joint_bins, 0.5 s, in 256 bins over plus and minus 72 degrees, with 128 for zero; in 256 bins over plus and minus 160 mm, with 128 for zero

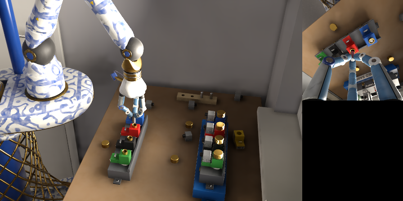R joints 28 18 0 126 0 36 -40, 373 -172 963, 0 0 -100, 98 19 0, 7, tips 0 -12 146, 10 6 146, -10 5 146. Torso joints 586. Base. Camera 301 -1218 1758, 10 81 -58, 99 -13 0

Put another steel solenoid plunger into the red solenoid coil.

128 132 128 129 128 123 128 0 128 128 128 128 128 128 128 128 128 128 128 128 128
